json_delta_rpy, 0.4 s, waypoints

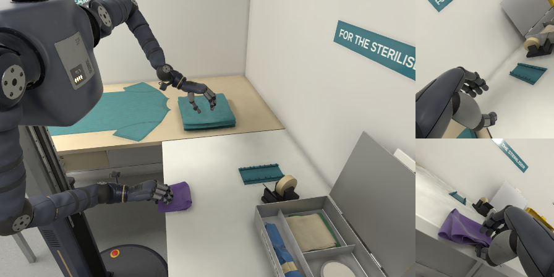R 288 37 870, 66 13 -74, 72 14 68, 23, tips 15 29 123, 21 66 124, 4 68 125, -13 65 122, -28 66 109. L 412 373 1065, 37 -6 -93, -91 15 -38, 45, tips 15 -17 124, 21 -77 126, 3 -77 125, -12 -77 121, -28 -80 109. Base. Camera 496 -663 1611, -6 83 -56, 100 6 -1

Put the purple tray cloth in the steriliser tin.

{"right": {"position": {"x": 0.8, "y": 0.2, "z": 6.0}, "rotation": {"roll": -0.1, "pitch": 0.3, "yaw": 0.1}, "grip": 0.18, "thumb": {"thumb_x": 0.1, "thumb_y": 1.7, "thumb_z": 0.6}, "index": {"index_x": 0.0, "index_y": -1.5, "index_z": 0.0}, "middle": {"middle_x": 0.0, "middle_y": -1.5, "middle_z": 0.0}, "ring": {"ring_x": 0.0, "ring_y": -0.5, "ring_z": 0.0}, "little": {"little_x": 0.0, "little_y": -0.2, "little_z": 0.0}}, "left": {"position": {"x": 0.1, "y": 0.1, "z": -0.2}, "thumb": {"thumb_x": 0.1, "thumb_y": -0.6, "thumb_z": 0.0}, "index": {"index_x": 0.0, "index_y": -0.1, "index_z": 0.0}, "middle": {"middle_x": 0.0, "middle_y": 0.1, "middle_z": 0.0}, "ring": {"ring_x": 0.0, "ring_y": 0.2, "ring_z": 0.0}, "little": {"little_x": 0.0, "little_y": -0.2, "little_z": 0.0}}, "base": {"forward": 0.1, "left": 0.0, "turn_left": 0.0}}
